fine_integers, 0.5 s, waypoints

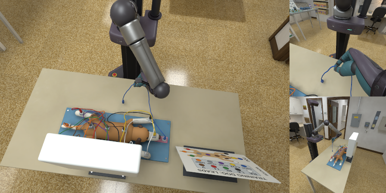R 420 97 196, 3 -54 -84, -100 -5 0, 0, tips 14 41 124, 17 50 125, 7 45 62, -10 43 56, -22 41 51. Base. Camera 920 159 1079, -44 0 -90, -12 99 5
41967,9676,19554,19497,-18506,5732,0,1423,4100,12448,1702,5035,12532,668,4502,6237,-1043,4312,5582,-2190,4150,5110,0,0,0

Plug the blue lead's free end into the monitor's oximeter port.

41960,20648,8480,19352,-18612,5708,56,1685,6045,11740,1953,3288,11772,669,4503,6274,-1019,4278,5576,-2119,4068,5149,13,9,2
